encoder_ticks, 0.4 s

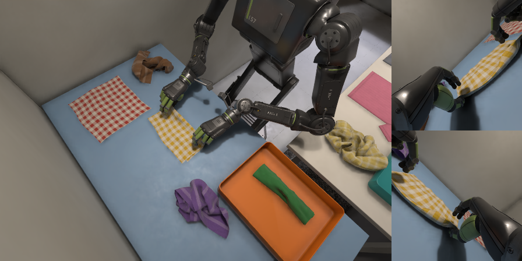R joints 0 21 -38 112 -32 -45 48, 468 -98 31, 54 0 -84, 83 18 53, 30, tips 15 24 124, 24 70 125, 6 70 125, -10 41 65, -21 39 59. L joints 6 30 -48 114 -34 -52 60, 458 105 32, 53 0 -85, -84 17 -52, 30, tips 15 -24 125, 23 -69 125, 6 -69 126, -10 -41 65, -22 -39 60. Torso joints 441. Base. Camera 745 349 830, -34 -32 -88, -76 65 5
2051,2292,1621,3321,1682,1534,2590,30,15,24,124,24,70,125,6,70,125,-10,41,65,-21,39,59,2122,2393,1499,3345,1663,1454,2733,30,15,-24,125,23,-69,125,6,-69,126,-10,-41,65,-22,-39,60,441,0,0,2048

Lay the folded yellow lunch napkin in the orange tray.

2050,2295,1622,3326,1684,1533,2588,30,15,24,124,24,69,126,6,70,125,-10,40,66,-21,39,59,2121,2395,1499,3349,1665,1453,2732,30,15,-24,125,23,-69,125,6,-69,126,-10,-40,66,-21,-39,59,441,0,0,2048
